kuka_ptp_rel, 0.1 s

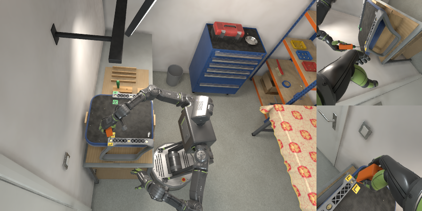R joints 113 7 -87 50 83 -78 35, 641 -17 1235, 0 0 -100, 99 17 0, 36, tips 15 22 124, 22 72 126, 4 74 125, -13 65 121, -27 68 109. L joints 67 69 -36 103 106 -78 -70, 488 305 1166, 58 0 -81, 2 100 1, 73, tips 15 -3 125, 21 -91 126, 4 -91 125, -13 -91 122, -27 -92 108. Torso joints 451. Base. Camera 567 560 2486, -19 -50 -84, -98 15 13

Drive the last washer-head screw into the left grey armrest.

R: PTP_REL {A1 -0.01, A2 0.07, A3 -0.01, A4 0.14, A5 -0.02, A6 0.01, A7 0.07}
R: GRIP(20.6)
R: SET_ring({ring_x 0.1, ring_y 1.5, ring_z 0.2})
L: GRIP(72.9)
